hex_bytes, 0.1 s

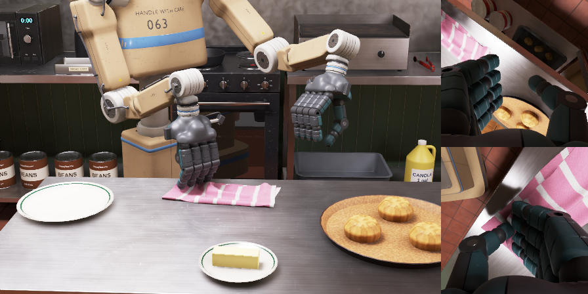R -83 657 1587, 5 100 -5, 56 -7 -82, 0, tips 0 -14 181, 43 5 184, 14 5 184, -14 6 184, -43 5 184. L 277 559 1654, -27 91 -33, 83 39 40, 50, tips 0 40 180, 43 -36 183, 14 -36 183, -14 -36 183, -43 -36 183. Camera 1592, 0 34 94, 100 1 0

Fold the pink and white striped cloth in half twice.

7FF80381F80A7FB801FFF8008008008008008008008008008008008008008008007FB802804800800800AEB800800800800800800800800800800800800800800800
